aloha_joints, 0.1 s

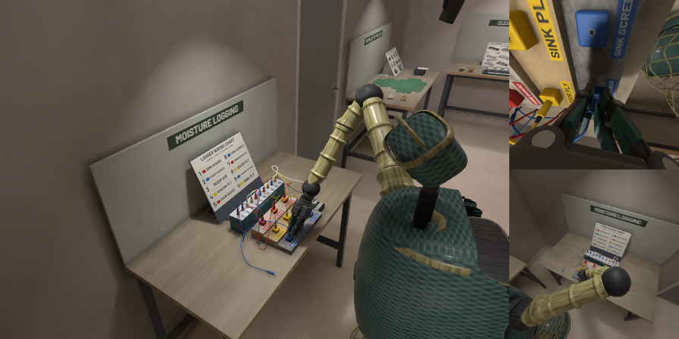R joints 154 53 -19 132 -20 -7 -84, 501 -380 75, 27 44 -86, -86 50 -1, 11. Torso joints 732. Base. Camera 228 808 1166, 31 -80 -52, -94 -33 -5
[2.686, 0.918, -0.323, 2.306, -0.354, -0.118, -1.469, 0.10, 0.732, 0.000, 0.000, 0.000]

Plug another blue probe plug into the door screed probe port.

[2.689, 0.921, -0.328, 2.304, -0.354, -0.122, -1.469, 0.24, 0.732, 0.000, 0.000, 0.000]
